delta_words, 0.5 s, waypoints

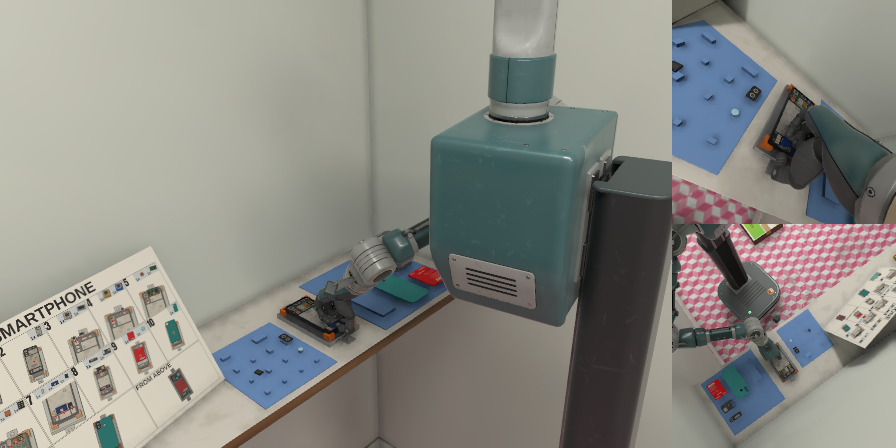R -39 760 1121, 1 100 0, -71 1 71, 14, tips 17 26 106, 17 68 108, 6 43 74, -10 40 66, -21 39 59. Base. Camera 1630, -2 41 91, 100 5 0

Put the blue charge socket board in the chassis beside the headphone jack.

R right 1 up 3 tipaway 0 close 1t500500500i500498499m500500500r500500500l500500500 B500500500
